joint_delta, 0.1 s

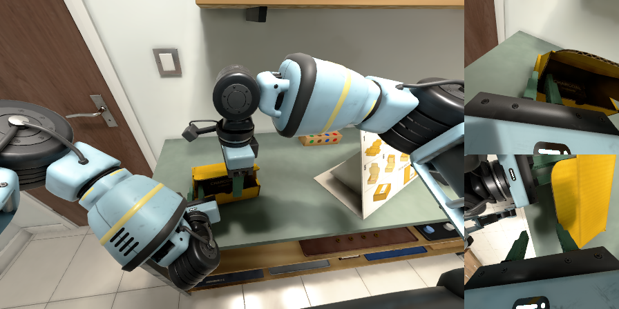R joints 126 21 -86 105 105 -95 -10, 426 -43 186, -6 1 -100, 100 7 -6, 56. L joints 127 5 -131 127 23 -106 146, 481 65 88, 95 9 -31, 12 -99 9, 16. Torso joints 411. Base. Head -7 42. Camera 194 -10 484, 74 -9 -67, -12 -99 0

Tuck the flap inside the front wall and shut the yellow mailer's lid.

R496498499486503495486501 L499495512522512470505500 B500500500
